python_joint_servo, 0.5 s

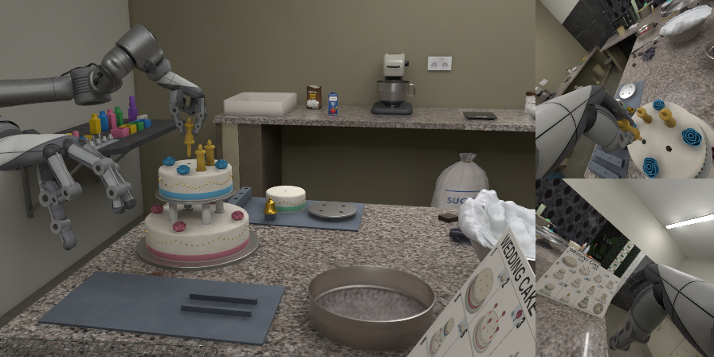R joints 76 97 -69 101 -142 55 -105, 687 -562 322, 49 -29 -82, 71 -41 57, 89, tips 10 -2 134, 26 103 135, 7 104 135, -11 44 71. L joints 78 49 -55 102 55 -102 82, 727 185 295, 0 0 -100, -93 -38 0, 9, tips 16 -36 134, 27 -61 136, 6 -61 135, -11 -46 60. Torso joints 732. Base. Camera 874 -1222 547, 3 96 -26, 100 -4 -1
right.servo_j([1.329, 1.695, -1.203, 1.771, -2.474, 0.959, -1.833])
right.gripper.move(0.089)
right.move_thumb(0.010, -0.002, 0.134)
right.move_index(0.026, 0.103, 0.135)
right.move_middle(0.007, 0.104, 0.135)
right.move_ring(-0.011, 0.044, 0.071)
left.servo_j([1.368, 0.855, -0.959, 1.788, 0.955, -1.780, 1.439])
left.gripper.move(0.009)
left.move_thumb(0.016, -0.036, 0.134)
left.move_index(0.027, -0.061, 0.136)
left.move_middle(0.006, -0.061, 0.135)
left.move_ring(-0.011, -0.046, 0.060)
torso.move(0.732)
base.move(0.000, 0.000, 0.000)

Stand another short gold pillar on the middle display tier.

right.servo_j([1.329, 1.696, -1.203, 1.771, -2.474, 0.958, -1.833])
right.move_thumb(0.010, -0.001, 0.134)
left.servo_j([1.363, 0.851, -0.962, 1.790, 0.950, -1.779, 1.442])
left.gripper.move(0.000)
left.move_thumb(0.017, -0.053, 0.128)
left.move_index(0.024, -0.049, 0.131)
left.move_middle(0.006, -0.055, 0.132)
